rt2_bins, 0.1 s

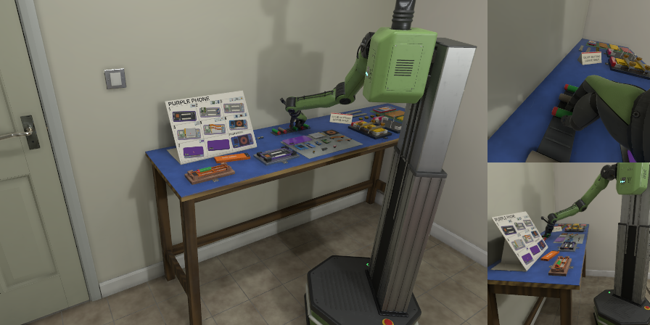R 335 -648 25, 24 -35 -90, -81 -58 1, 3, tips 15 33 124, 16 60 126, 6 44 67, -10 41 58. Base. Camera 472 1301 722, 7 -90 -44, -100 -8 1

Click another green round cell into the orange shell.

0 128 128 136 125 130 128 255 128 128 128 128 128 128 128 128 127 128 128 128 128 128 128
